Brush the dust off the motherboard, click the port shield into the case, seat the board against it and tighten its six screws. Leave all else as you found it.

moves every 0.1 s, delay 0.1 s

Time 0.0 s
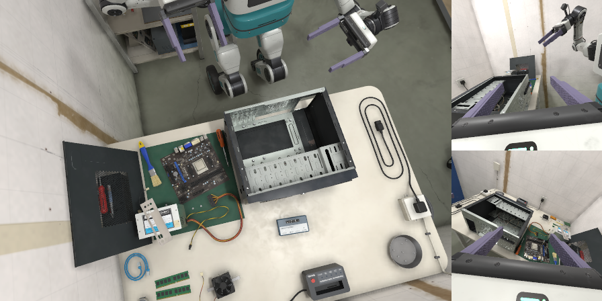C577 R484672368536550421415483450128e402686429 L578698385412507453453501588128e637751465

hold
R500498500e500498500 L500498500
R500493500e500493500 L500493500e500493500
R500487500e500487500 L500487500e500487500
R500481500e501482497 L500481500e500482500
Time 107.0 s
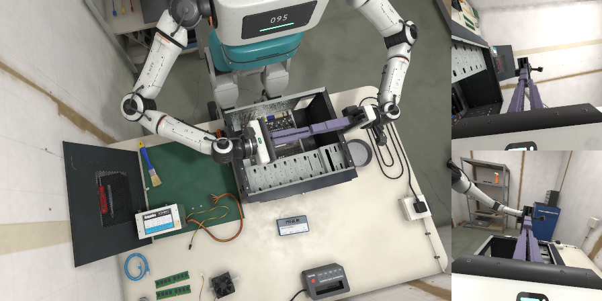C577 R562690313596514525526500403005e432689332 L563688314404486475514401503012e650699402

L529506507500500498500
R493501498500501501500 L537509506502500494500
R480503496499501504500 L532511502503500488500
R475510496497501508500 L525511498504500484500
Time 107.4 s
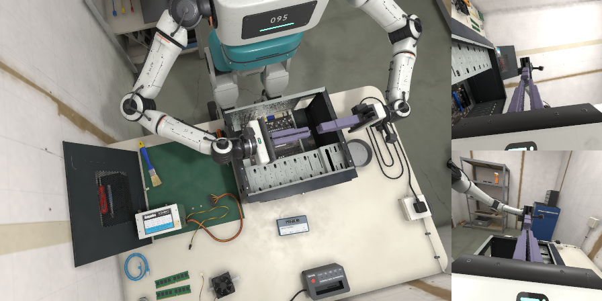C577 R560690313596515524525500403005e429687333 L574691316404493475507400501012e655693407

R482518498495501513500 L523512497505500482500
R488524501494501515500 L523513497505500482500
R489525501494502516500 L524513497504500482500
R488525501494502517500 L524512496504500482500
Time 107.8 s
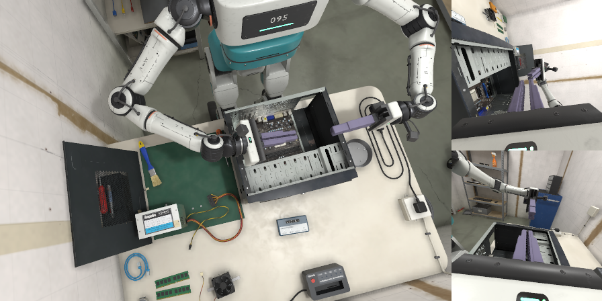C577 R552699312591535521523497403005e424680334 L585696315405520475480402495012e659683406

R488525501494501517500 L524512497505500482500
R488525501494501517500 L524513497505500482500
R487524501493502516500 L525512497504500482500
R486523500493502516500e501484495 L525512497504500482500
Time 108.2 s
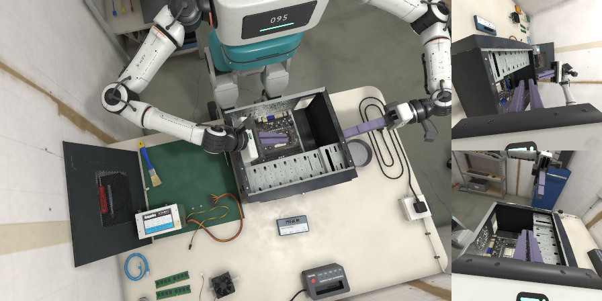C577 R547710312580558514522493403005e423673332 L595702313415547477455412488012e661677402

R486523501494502516500 L525511497505500482500
R487524501494502517500 L525511498505500482500
R487524501494502517500 L526512498505500482500
R487523501494501517500 L526511498504500482500
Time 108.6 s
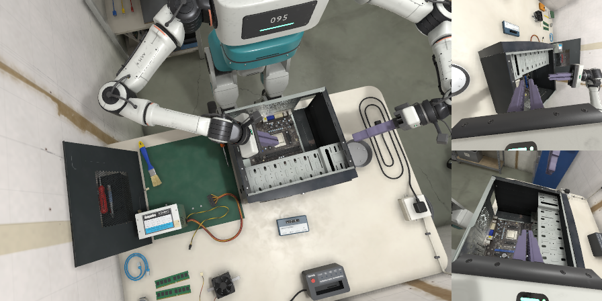C577 R541720313563577505521489403005e426668329 L607706312431570482433428482012e661672398

R486523500494501516500 L526510497504500482500
R486522500494502516500 L527510497505500482500
R485522501493502517500 L527510498505500482500
R486522501493502517500 L527510498504500482500
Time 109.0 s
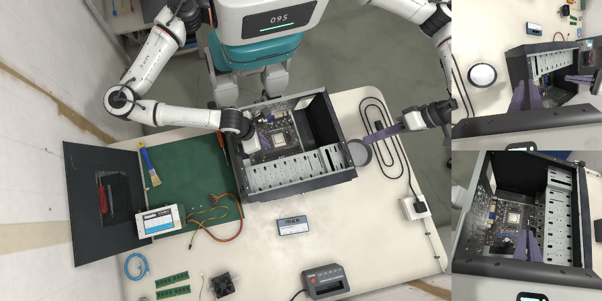C577 R535730313543590496522485404005e432667325 L619711311452587488416450478012e659668392

R486521501494502516500 L527509498504500482500
R485521500494502516500 L527509498505500482500
R485521500494502516500e525499489 L527509498505500482500
R488524498494501514500e524500490 L526510498504500483500
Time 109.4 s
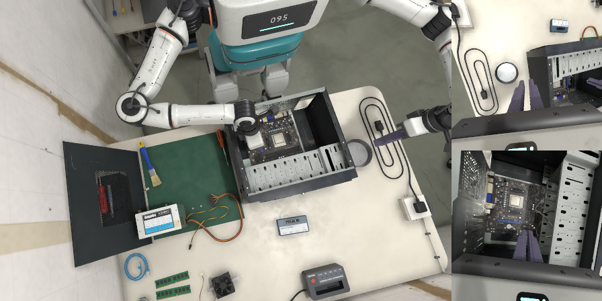C577 R527741313516597484523481405005e442667320 L632716310480598495405479475012e657665386

R492529495496501511500e520508493 L525513498504500484500
R495528494498501507500 L520521499503500487500e497499494
R498517495 L512532499502501492500
R500507498 L506542500501500496500
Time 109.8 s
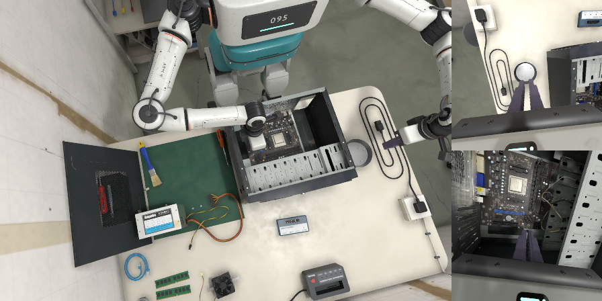C577 R525751311505598480525479405005e448670318 L640723310498600500403498474012e656665383

L502550500
R500501500 L500553499
L500553500
L500553500
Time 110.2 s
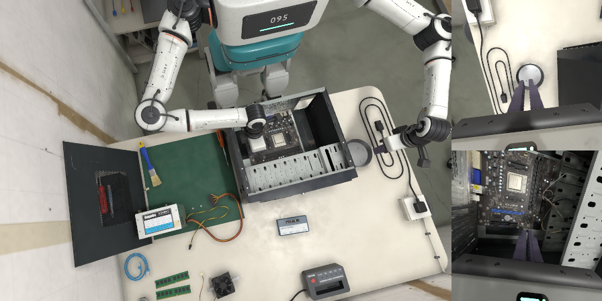C577 R525752311505598480525479405005e448671318 L641745310500600501403500474012e654674383

L500553500
L500542500
L500523500
L500509500
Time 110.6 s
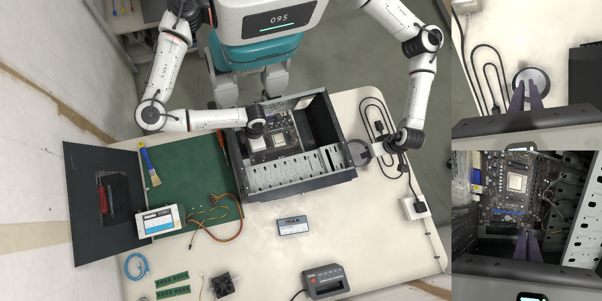C577 R525752311505598480525479405005e448671318 L641765310500600501403500474012e651681382

hold
hold
hold
hold
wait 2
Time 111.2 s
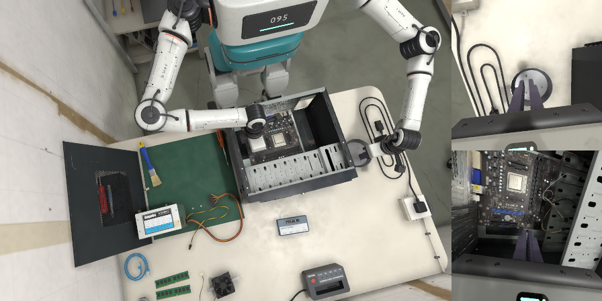C577 R525752311505598480525479405005e448671318 L641766310500600500403500474012e651681382

hold
R500511496 L500507497
R501522492 L501514494
R501524492 L501515495
R501520494 L500510498
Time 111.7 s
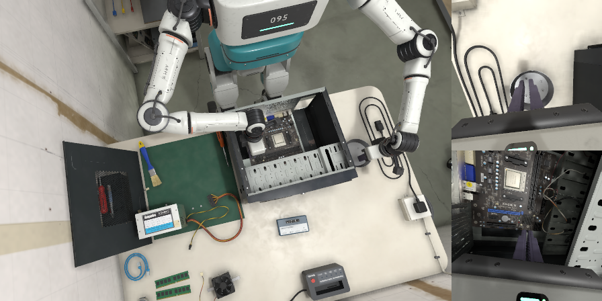C577 R525759308505598480525480405005e449674319 L642771308499600501403500474012e649683380

R501516496 L500505501
R501514496 L500503500
R500510497
R499505499
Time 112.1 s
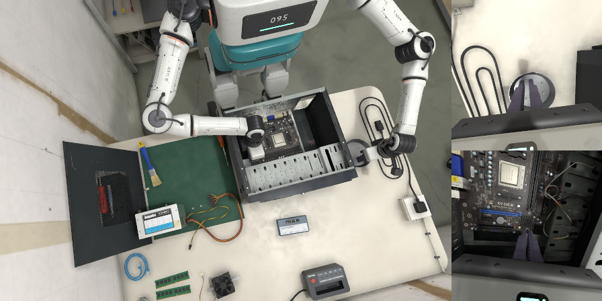C577 R525765306505598480525479405005e450677319 L642772308500600500403500474012e648684380

R500501500
hold
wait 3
L500500500500501500488
hold
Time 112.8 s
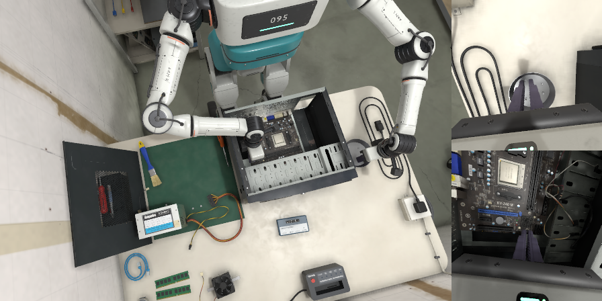C577 R525766306505598480525479405005e450677319 L642772308500600500403500475012e648684380

hold
hold
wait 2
R500502499 L500501500
R500504499 L500502500
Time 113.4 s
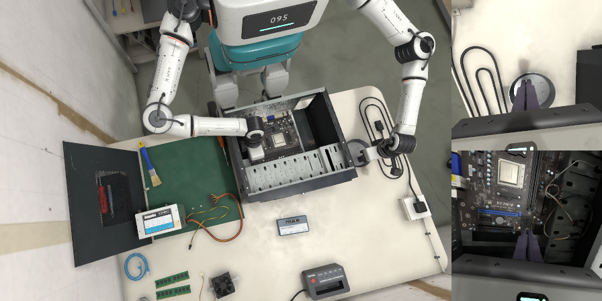C577 R525766306505598480525479405005e450677319 L642772308500600500403500475002e648684380

hold
R500502500
hold
hold
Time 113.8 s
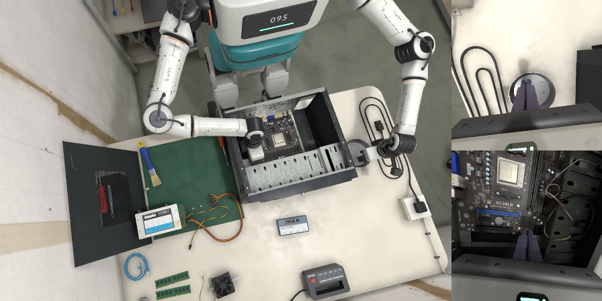C577 R525767306505598480525479405005e450678319 L642772308500600500403500475002e648684380

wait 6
R500500499
R500500499500499500500
hold
hold
hold
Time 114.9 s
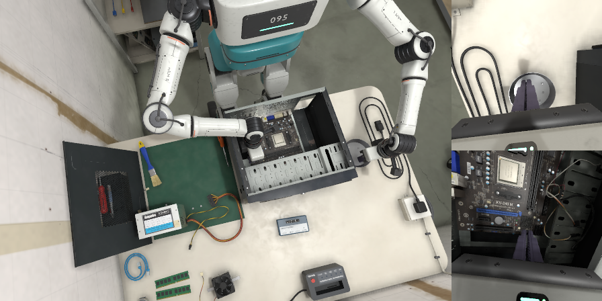C577 R525767306505598480526479406005e450678319 L642772308500600500403500475002e648684380

R500500500500500500510
R500500500500500500505
hold
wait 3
R500495501 L500496500
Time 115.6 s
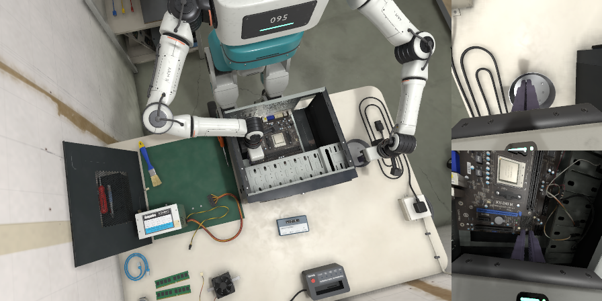C577 R525767306505598480526479406010e450678319 L642772308500600500403500475002e648684380

R500485504 L500485500
R499474507 L500475500
R499467509500501500500 L501472501
R499471509 L500473500
